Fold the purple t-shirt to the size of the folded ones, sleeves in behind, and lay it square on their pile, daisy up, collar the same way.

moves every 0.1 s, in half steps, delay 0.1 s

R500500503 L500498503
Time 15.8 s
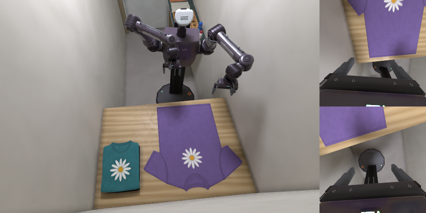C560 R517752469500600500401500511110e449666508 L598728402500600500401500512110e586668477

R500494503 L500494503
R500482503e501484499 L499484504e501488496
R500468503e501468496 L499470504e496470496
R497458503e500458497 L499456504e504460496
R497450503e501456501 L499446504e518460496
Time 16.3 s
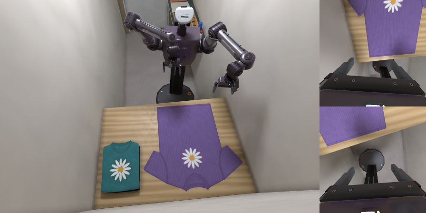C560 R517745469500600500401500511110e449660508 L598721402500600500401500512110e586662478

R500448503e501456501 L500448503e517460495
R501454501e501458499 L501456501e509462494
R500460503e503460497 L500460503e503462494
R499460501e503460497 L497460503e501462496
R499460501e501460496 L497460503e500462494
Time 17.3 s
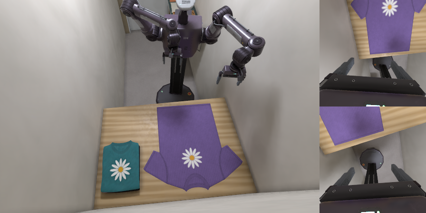C560 R517724469500600500401500511110e449638508 L598700401500600500401500512110e586640477

R499500501
hold
hold
hold
B503503494
B511509481
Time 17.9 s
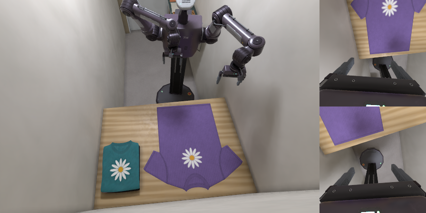C560 R517724469500600500401500511110e449639508 L598700402500600500401500512110e586640477

B521516465
B529523451
B535527440
B539529435
R501498504 B539529435
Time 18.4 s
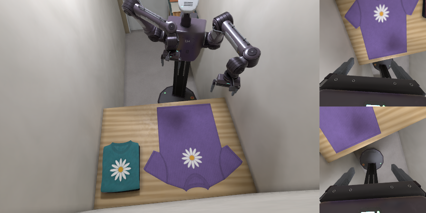C560 R513725457500600500404500528110e454639507 L581701377500600500404500529110e582641450

B536527438
B531523446
B523518459
B514511475
hold
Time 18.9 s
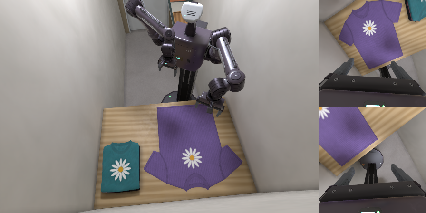C560 R507725445500600500412500547110e458639507 L557700353500600501412500547110e573640428

hold
hold
hold
hold
hold
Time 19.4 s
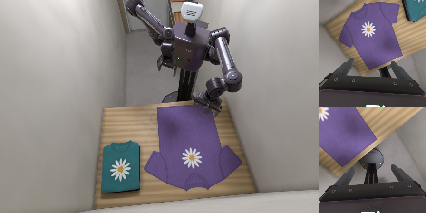C560 R507724447500600500412500547110e458639507 L556700354500600500412500548110e573640428

hold
hold
hold
hold
B501501499
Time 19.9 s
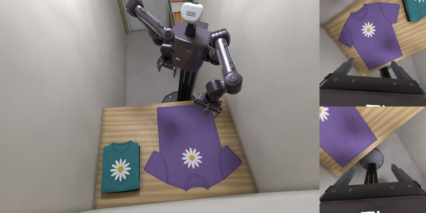C560 R507724446500600500412500547110e458639507 L556700353500600500412500548110e573640428

B506504490
B515511475
B525518459
B533523446
B539526438
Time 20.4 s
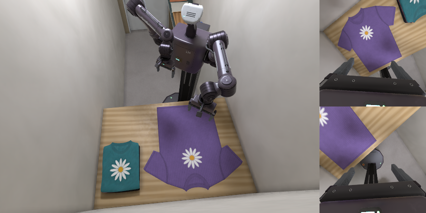C560 R502724441500600500417500555110e460639505 L543700345500600500417500556110e565641413

B541528434
B540527435
B537525440
B531521450
B522515462
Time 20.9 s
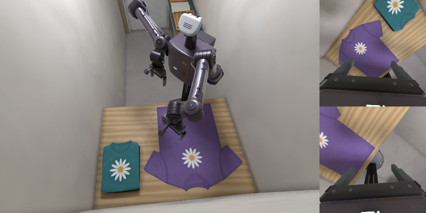C560 R489724428500600500432500574110e463639502 L505700324500600501433500574110e544640389

B512509478
hold
hold
hold
hold
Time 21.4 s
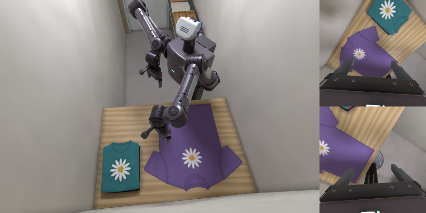C560 R486724427500600500437500577110e464639502 L497700323500600500437500578110e541640386

hold
hold
R500500500
hold
hold
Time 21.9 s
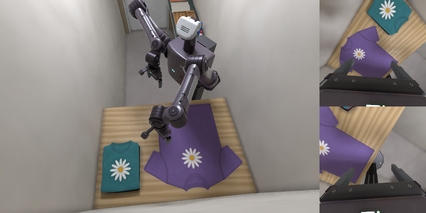C560 R485725426500600500437500577110e464639502 L496700322500600500437500578110e540640385

hold
hold
L500504500500498500500
L499510499501496501500
L497516497503494503500
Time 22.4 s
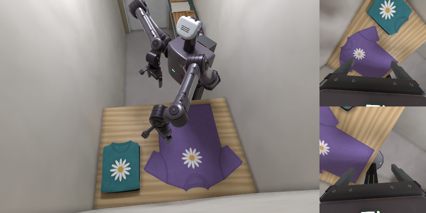C560 R485724427500600500437500577110e464639502 L496701322500600500436500577110e540641385

L499522496504490504500
L499530493506486506500
L496536490507484507500e483520477
L495542486508480509500e481526474
L493550482508478509500e481526474
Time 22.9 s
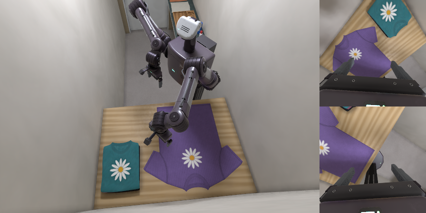C560 R485724427500600500437500577110e464639502 L495709319494600506427492568110e537644381

L496554479507474510500e479526476
L498558475508470511500e476532476
L499562470507468513500e475536471
L502564465504466513500e475540471
L506568460504464513500e475544471
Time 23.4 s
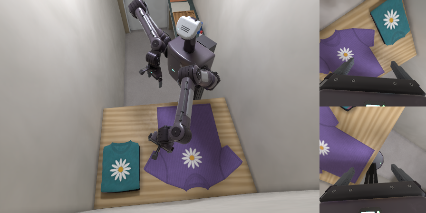C560 R485724427500600500437500577110e464639502 L493725311482598510413479545110e530653375

L511570456503462514500e474548470
L515568449500460514500e475552471
L521566444497460514500e475556471
L528564440494460514500e475560474
L533562437491460514500e476564476
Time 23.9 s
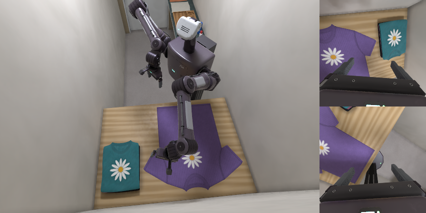C560 R485724427500600500437500577110e464639502 L497745296467594501406467510110e523667368

L538556435488462514500e478568477
L542546434486464514500e480568480
L546538433483466517500e483572483
L550530434480470517500e486578483
L549520438477474517500e487580487
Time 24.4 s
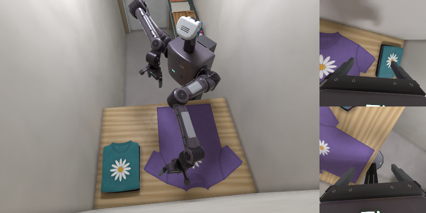C560 R485724427500600500437500577110e464639502 L509759277457587476413453483110e519686362

L543508444474480517500e489580494
L536498451474486517500e494580497
L529488458476492518500e497582494
L520482469476498518500e500584500
L507476482476504518500e506582506
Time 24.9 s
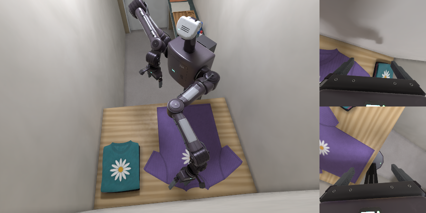C560 R485724427500600500437500577110e463638502 L520760263450572452425436484110e518708361

L494472494479510518500e508582509
L484470504481514515500e514584514
L477478511489518508500e520586514
L473490510497516497500e527580513
L474504505504510487500e528568512
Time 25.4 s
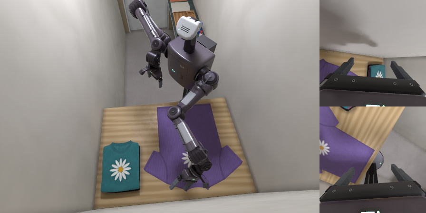C560 R485724427500600500437500577110e464639502 L516754262437558449431427502110e523732364

L473518504509506480500e530558510
L469528505510502476500e530550510
L463538514510500473500e530546513
L459548523510502473500e531544515
L457556530512502475500e529542516
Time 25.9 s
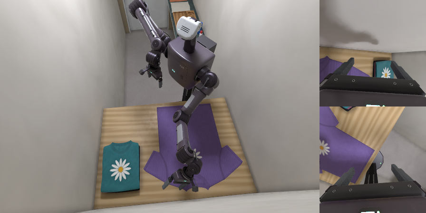C560 R485724427500600500437500577110e464639502 L507762263450576458417444499110e532747367

L460564536513502476500e531540515
L470566541512502478500e531536512
L482564539509500477500e534532509
L501552533509500477500e538526502
L519536523507502479500e541518494
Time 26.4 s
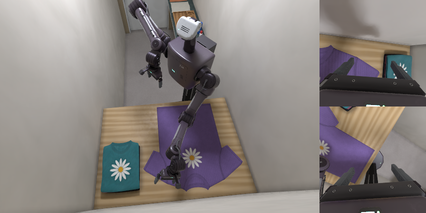C560 R485724427500600500437500577110e464639502 L499780273469590468406466496110e543758370

L538520513507500479500e543512486
L549508505505500479500e544506482
L552500502503500480500e538502482
L551494501503498483500e533500482
L548492501502498484500e530498482
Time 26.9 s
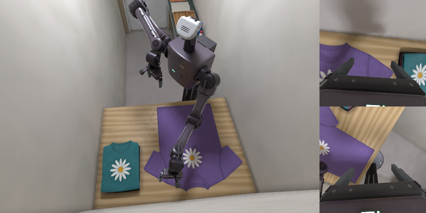C560 R486724427500600500437500577110e464639502 L510785275488596473401486494110e555760366

L544492502502498484500e526496486
L535492502500498486500e521496488
L528492503500498489500e516496490
L521494505500500492500
L514494503501500496500
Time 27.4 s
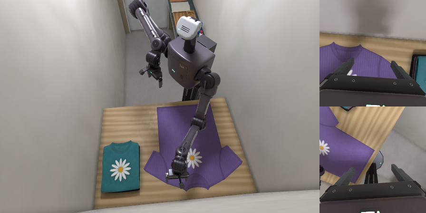C560 R485724427500600500437500577110e464639502 L520783275501597474400499493110e561760364

hold
hold
L500498503499500499500
hold
hold
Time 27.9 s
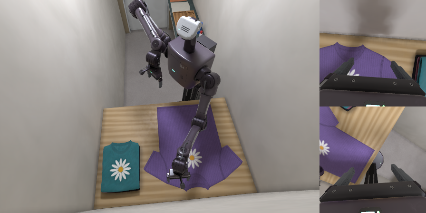C560 R485724427500600500437500577110e464639502 L521783275503597474400501493110e561760364

R501504501500502500500
R503508503500506500500 L501500504501500501500
R504514501500510500500 L501504504
R506520500500512500500 L500504503503500500500
R507526499500516500500 L500506503
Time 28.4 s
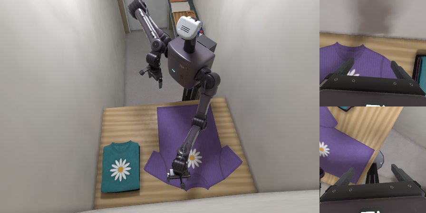C560 R486727426500600500441500581110e462639499 L522784275502597475400500493110e561760364

R509532497499520501500 L501508504503500500500
R511538497500524500500 L503512506504500501500
R513544499499528499460 L500512506504500501460
R514552497499530499460 L500514506506500500460
R516556499500534500460 L500516506506500500460
